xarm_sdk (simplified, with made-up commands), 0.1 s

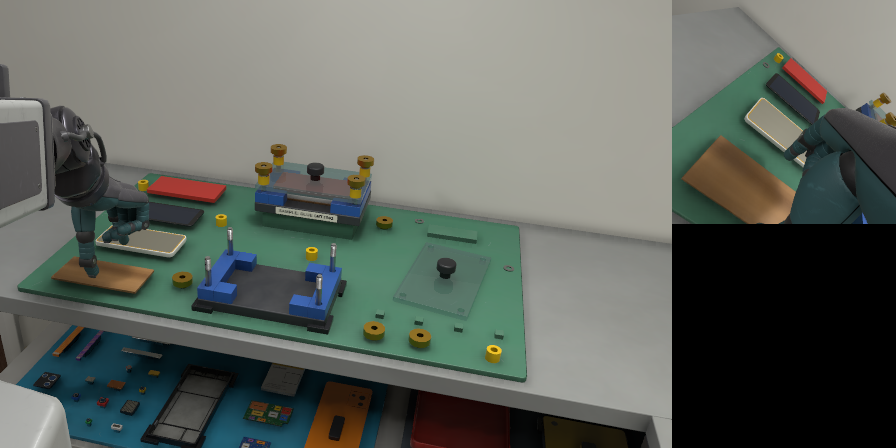R 631 -1 57, 0 -1 -100, 97 -26 1, 42, tips 15 6 122, 15 89 122, 7 37 87, -9 31 78, -18 32 70. Base. Camera -166 -246 536, 88 -7 -47, -5 -100 5
arm.set_servo_cartesian([631.2, -0.6, 57.5, 179.6, 0.3, 74.9])
arm.set_gripper_position(381)
arm.move_thumb(14.8, 6.0, 122.1)
arm.move_index(14.8, 88.8, 122.1)
arm.move_middle(6.7, 36.6, 86.8)
arm.move_ring(-8.7, 31.3, 78.4)
arm.move_little(-18.0, 32.2, 69.9)
base.move(0.0, 0.0, 0.0)

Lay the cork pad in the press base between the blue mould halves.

arm.set_servo_cartesian([633.6, 8.8, 38.2, 179.8, 0.2, 75.0])
arm.move_thumb(14.8, 6.1, 122.1)
arm.move_index(14.8, 89.0, 122.0)
arm.move_middle(6.7, 36.7, 86.9)
arm.move_ring(-8.7, 31.3, 77.4)
arm.move_little(-17.8, 32.4, 70.6)
